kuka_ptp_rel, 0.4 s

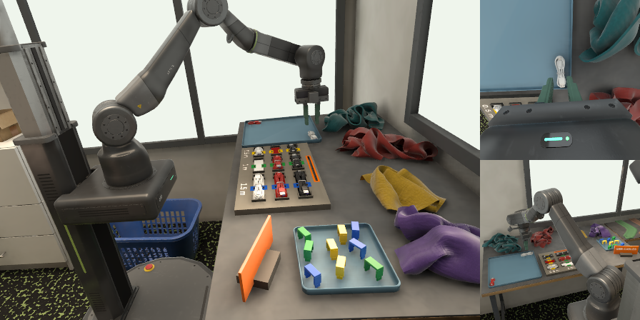R joints -28 58 54 0 68 -65, 669 246 70, 0 -1 -100, 100 5 0, 26. Torso joints 422. Base. Camera 510 -841 433, -10 90 -41, 99 6 -11

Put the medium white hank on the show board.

PTP_REL {A1 0.13, A2 0.59, A3 0.07, A4 -0.03, A5 -0.58, A6 0.38}
